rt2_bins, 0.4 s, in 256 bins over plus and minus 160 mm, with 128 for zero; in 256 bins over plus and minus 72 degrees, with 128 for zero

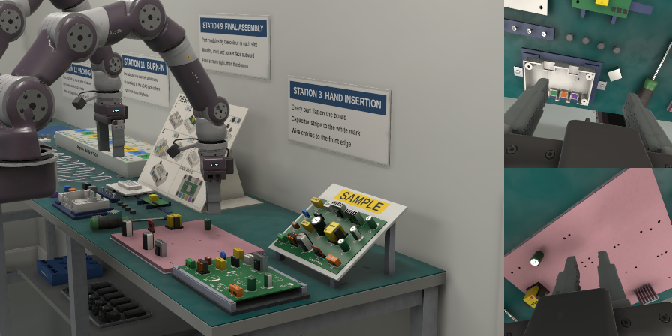R 500 -125 77, 0 -1 -100, -38 -92 1, 26. L 418 291 154, 0 0 -100, 0 -100 0, 94. Base. Camera -356 -1762 555, 49 84 -21, 86 -51 -1

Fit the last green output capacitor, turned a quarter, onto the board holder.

0 145 183 115 128 128 156 185 128 129 128 128 128 128 0 128 128 128
